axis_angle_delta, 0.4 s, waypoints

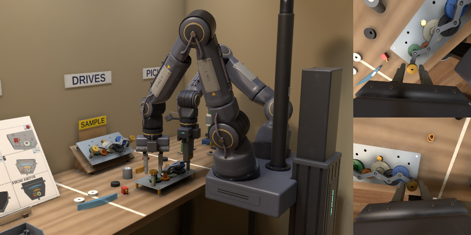R 294 100 86, 0 -1 -100, 23 -97 1, 36. L 295 308 87, 0 0 -100, -81 -59 0, 36. Camera -516 1254 524, 59 -78 -20, -80 -60 0

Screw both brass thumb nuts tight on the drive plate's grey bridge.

right position: 0.0 0.0 0.0; rotation: 0.19 0.23 0.95 1.6; gripper: 0.0
left position: 0.0 0.1 0.0; rotation: -0.03 0.03 1.00 2.0; gripper: 0.0
